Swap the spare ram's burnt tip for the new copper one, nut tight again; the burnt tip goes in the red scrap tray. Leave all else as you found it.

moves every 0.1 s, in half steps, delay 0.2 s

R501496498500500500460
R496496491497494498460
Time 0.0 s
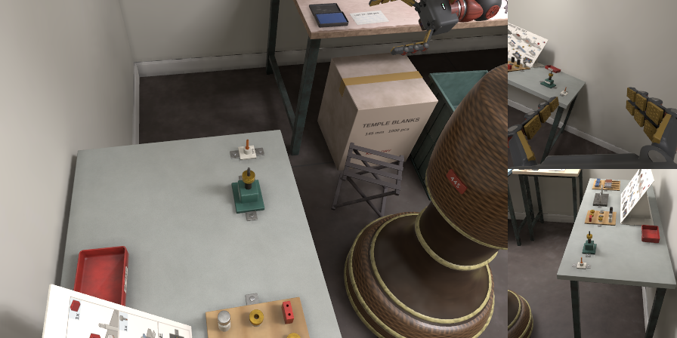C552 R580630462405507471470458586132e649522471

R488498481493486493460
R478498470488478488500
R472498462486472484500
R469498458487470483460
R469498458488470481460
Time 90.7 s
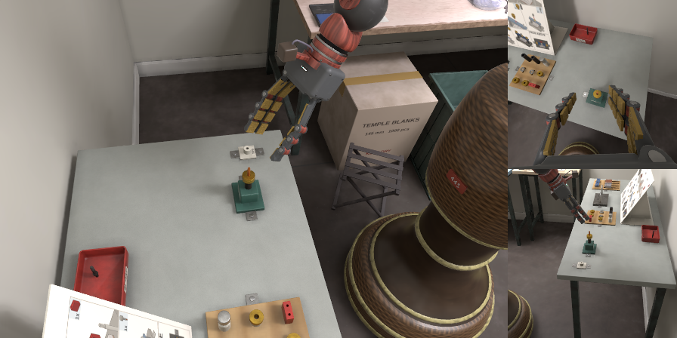C552 R512637376451582471450501587070e620507400

R506492501
R502496501
hold
hold
hold
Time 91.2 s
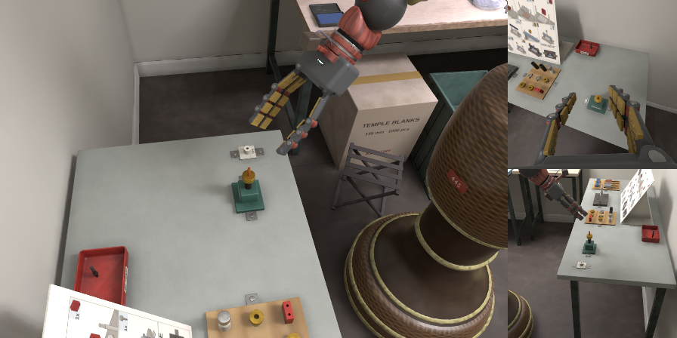C552 R514634376443574465448500585070e631513402

R504496500
R506496501
hold
hold
hold
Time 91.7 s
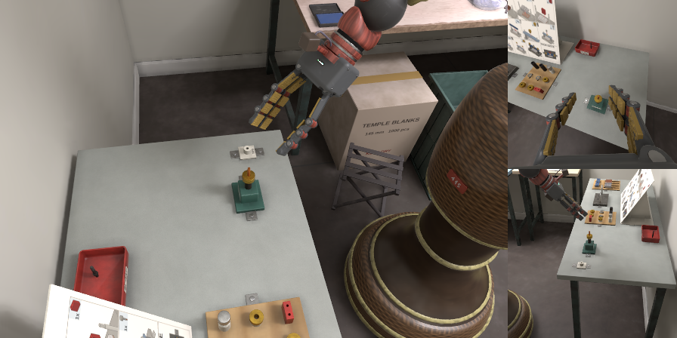C552 R514634376443574465448500585070e631513402

hold
hold
hold
hold
hold
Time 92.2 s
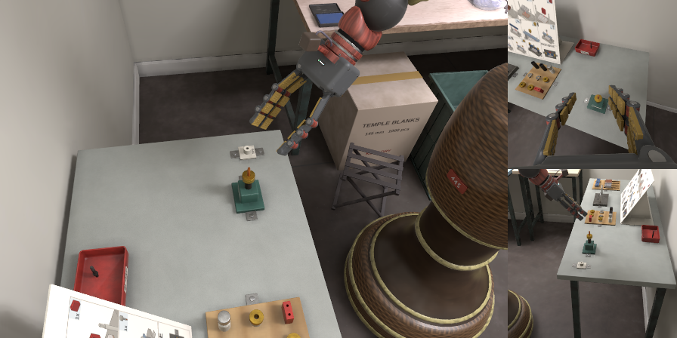C552 R514634376443574465448500585070e631513402

hold
hold
hold
hold
hold
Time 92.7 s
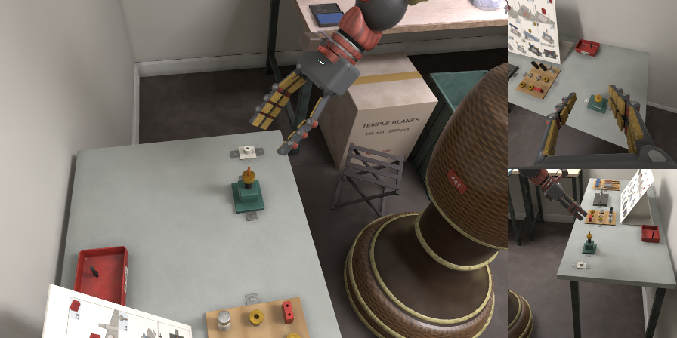C552 R514634376443574465448500585070e631513402

done
